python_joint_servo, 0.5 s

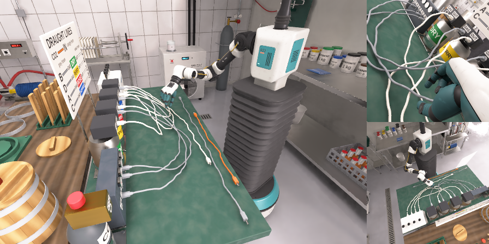R joints 0 42 120 45 -57 -5, 483 -317 907, 27 5 -96, 87 40 27, 15, tips 15 26 124, 16 68 125, 6 44 74, -10 41 66, -21 39 59. Torso joints 344. Base. Camera 990 523 1444, -49 -67 -56, -80 60 -1
arm.servo_j([0.001, 0.735, 2.088, 0.791, -0.993, -0.088])
arm.gripper.move(0.015)
arm.move_thumb(0.015, 0.026, 0.124)
arm.move_index(0.016, 0.068, 0.125)
arm.move_middle(0.006, 0.044, 0.074)
arm.move_ring(-0.010, 0.041, 0.066)
arm.move_little(-0.021, 0.039, 0.059)
torso.move(0.344)
base.move(0.000, 0.000, 0.000)

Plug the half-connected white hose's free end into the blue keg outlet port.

arm.servo_j([0.000, 0.739, 2.086, 0.795, -0.987, -0.089])
arm.move_middle(0.006, 0.044, 0.073)
base.move(0.032, 0.151, -0.002)
